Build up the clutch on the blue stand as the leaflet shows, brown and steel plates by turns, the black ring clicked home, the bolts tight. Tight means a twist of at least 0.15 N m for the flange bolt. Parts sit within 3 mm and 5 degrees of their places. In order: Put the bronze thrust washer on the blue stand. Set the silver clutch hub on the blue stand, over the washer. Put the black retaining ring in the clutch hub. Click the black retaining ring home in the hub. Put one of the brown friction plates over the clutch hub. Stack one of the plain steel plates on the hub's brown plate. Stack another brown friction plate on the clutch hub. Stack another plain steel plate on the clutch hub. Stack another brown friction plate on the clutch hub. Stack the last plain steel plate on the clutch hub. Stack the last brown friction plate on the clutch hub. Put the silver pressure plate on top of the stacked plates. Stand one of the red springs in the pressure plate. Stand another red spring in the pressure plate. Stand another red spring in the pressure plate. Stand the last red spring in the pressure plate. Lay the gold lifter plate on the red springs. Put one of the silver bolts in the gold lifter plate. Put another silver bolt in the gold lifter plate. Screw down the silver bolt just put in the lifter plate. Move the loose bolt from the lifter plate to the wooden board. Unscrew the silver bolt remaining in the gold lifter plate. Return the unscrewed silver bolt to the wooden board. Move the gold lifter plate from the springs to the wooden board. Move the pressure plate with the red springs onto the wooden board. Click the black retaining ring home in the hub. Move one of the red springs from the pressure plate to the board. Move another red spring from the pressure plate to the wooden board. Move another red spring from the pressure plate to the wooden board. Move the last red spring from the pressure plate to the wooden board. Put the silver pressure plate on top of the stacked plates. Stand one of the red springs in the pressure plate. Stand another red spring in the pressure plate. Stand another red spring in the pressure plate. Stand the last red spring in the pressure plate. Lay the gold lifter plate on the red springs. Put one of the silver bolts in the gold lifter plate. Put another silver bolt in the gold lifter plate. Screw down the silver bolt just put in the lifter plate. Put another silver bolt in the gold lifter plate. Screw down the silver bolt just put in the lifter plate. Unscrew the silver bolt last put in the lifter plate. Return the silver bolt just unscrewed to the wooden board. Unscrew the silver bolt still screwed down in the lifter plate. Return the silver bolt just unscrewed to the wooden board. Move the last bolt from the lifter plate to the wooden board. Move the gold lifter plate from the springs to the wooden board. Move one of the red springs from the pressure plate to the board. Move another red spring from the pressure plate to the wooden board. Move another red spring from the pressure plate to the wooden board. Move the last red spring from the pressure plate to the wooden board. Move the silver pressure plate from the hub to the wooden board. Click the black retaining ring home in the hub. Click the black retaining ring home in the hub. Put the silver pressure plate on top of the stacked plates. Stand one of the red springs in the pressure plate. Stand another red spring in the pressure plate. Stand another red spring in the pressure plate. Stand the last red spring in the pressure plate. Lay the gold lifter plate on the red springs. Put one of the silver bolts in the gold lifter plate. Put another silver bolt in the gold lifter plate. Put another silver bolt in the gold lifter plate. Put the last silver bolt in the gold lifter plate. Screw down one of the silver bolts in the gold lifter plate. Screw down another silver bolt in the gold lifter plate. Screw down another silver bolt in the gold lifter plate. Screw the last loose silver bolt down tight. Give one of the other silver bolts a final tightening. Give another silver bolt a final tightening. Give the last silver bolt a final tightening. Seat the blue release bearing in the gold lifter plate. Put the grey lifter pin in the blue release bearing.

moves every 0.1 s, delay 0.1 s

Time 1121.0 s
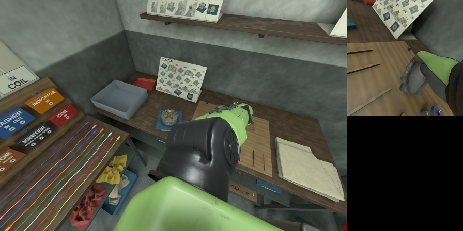C552 R590684391487599497480500598002t518533606i518558608m506543574r490540566e569595322 E434552

Rt500500499i500499499r500500499
Rt500502498i500498498m500500498r500500498
Rt501504497i501496497m500500497r500500497
Rm500500497r500500497
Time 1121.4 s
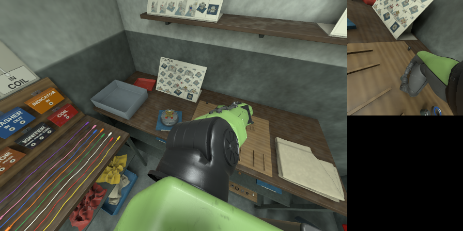C552 R590684391487599497480500598001t518534606i519557608m506543573r490540565e569595322 E434552

Rt500503499m500500497r500500497
Rm500500497r500500497
Rm500500497r500500497
Rm500500497r500500497
